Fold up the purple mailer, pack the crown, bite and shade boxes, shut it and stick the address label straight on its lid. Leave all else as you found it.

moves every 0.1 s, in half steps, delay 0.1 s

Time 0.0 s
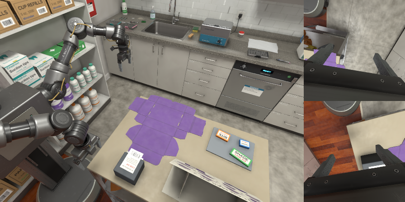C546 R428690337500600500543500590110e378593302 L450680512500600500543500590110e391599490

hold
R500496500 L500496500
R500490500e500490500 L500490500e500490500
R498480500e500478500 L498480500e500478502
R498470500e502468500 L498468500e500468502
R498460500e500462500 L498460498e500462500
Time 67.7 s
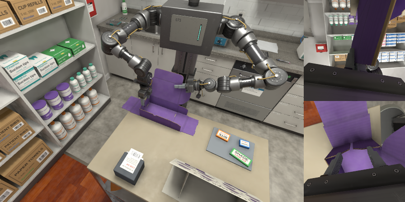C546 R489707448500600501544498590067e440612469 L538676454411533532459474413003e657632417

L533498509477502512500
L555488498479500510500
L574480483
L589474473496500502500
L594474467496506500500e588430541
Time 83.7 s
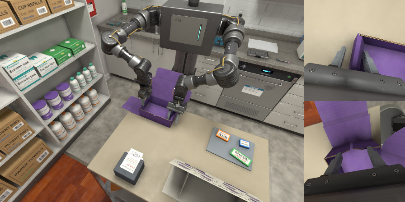C546 R490707448501600502544498590067e440611469 L534719412478587456410499544039e590622411

L505502492500498498467
hold
hold
hold
L501504492
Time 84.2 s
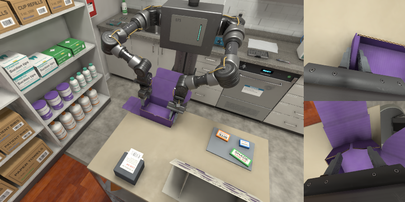C546 R490708448501600502544498590068e440611469 L534719413477588458410497544019e591622411

hold
hold
hold
hold
hold
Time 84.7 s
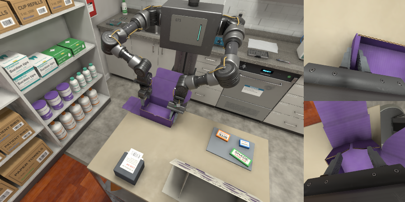C546 R490708448501600502544498590068e440611469 L534719413477588457410498544017e592622411

hold
hold
L499500492496502496500
L499498490
L499498490
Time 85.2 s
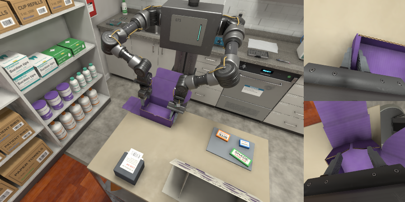C546 R490708448501600502544498590068e440611469 L534718412477588457410498544014e591621411

hold
hold
hold
L495506493
L495514493
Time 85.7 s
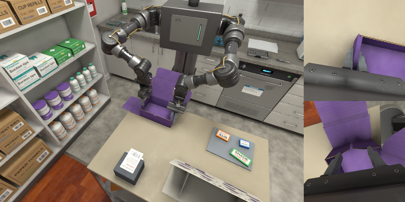C546 R490708448501600502545498589068e440611469 L534718412479588457410500544009e591621411

L496520496
L496526496
L496534496
L496538496
L496542496
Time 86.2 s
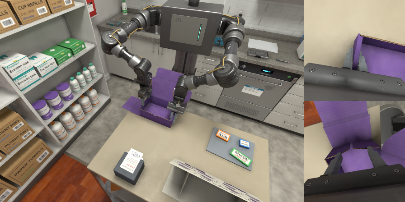C546 R490707448501600502545498589068e440611469 L534719412478587455410500544009e591622411

L496544496
L498542496
hold
L497536494
hold
L497530494
L497522494
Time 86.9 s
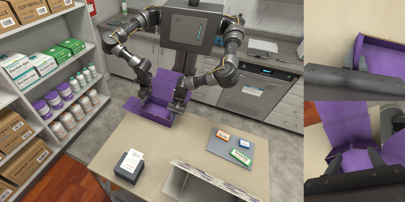C546 R490707448501600502545498590068e440611469 L534721412479588458410500544009e591623411

L497514494
L497508494
hold
hold
R491492505498498500482
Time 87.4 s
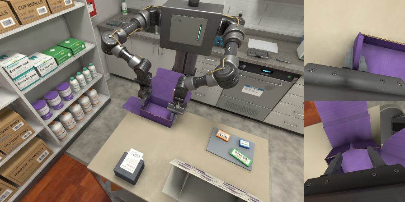C546 R490708448501600502545498590067e440611469 L534721412479588458410500544009e591623411

R485464511498494500500
R473452511492478497500
R460462516490460497500
R454480517486446497500 L498506498
R450496517484440494500
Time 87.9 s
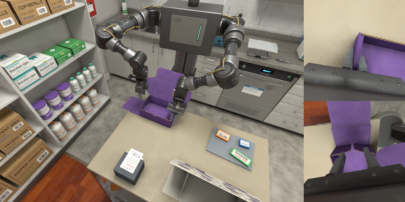C546 R483699452503600497525503597049e432605475 L534721412479588458411500545009e591623411

R450502517484440494500e440494572
R450502517486440495500
R450502519484438494500
R450506521484438494500
R443514524484438494500
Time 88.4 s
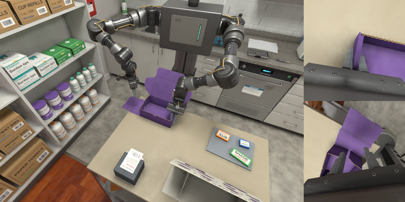C546 R469699456513598487469517594049e417604495 L534721412479588458411500545009e591623411

R439524526484440494500
R435540529486444497500
R432552531486450497500
R432560533488456497500e486518559
R432562531488460497500
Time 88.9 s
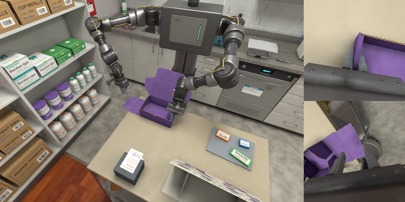C546 R452708464525596484429529564049e407609518 L534721412479588458410500545009e591623411

R439566528490462495500
R451568525490468495500
R477564512492480495500
R500556500494494495500
R509534495
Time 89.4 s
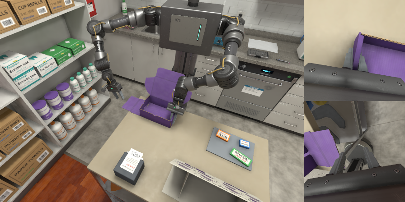C546 R441726470533593484416537541049e407615524 L534721412479588458411500545009e591623411

R504512498500500500500
hold
hold
R511514491
R520524482500502500500
